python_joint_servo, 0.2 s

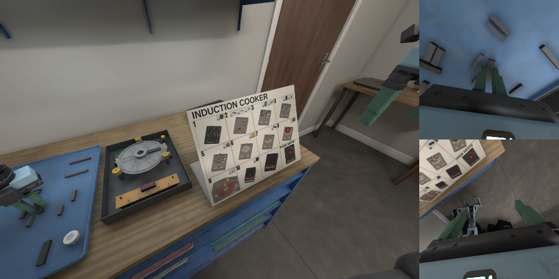R joints 24 128 17 103 130 -92 21, 402 -420 1155, 0 0 -100, 0 -100 0, 110. L joints 108 78 -85 100 -93 87 -113, 458 483 880, -1 1 -100, 70 -71 -1, 13. Torso joints 394. Base. Camera 203 -11 1306, 75 -10 -65, -13 -99 0
right.servo_j([0.425, 2.233, 0.303, 1.803, 2.263, -1.601, 0.369])
right.gripper.move(0.110)
left.servo_j([1.886, 1.356, -1.479, 1.749, -1.622, 1.513, -1.975])
left.gripper.move(0.013)
torso.move(0.394)
base.move(0.000, 0.000, 0.000)

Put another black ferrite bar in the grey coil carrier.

left.servo_j([1.935, 1.355, -1.432, 1.754, -1.596, 1.601, -1.970])
left.gripper.move(0.000)
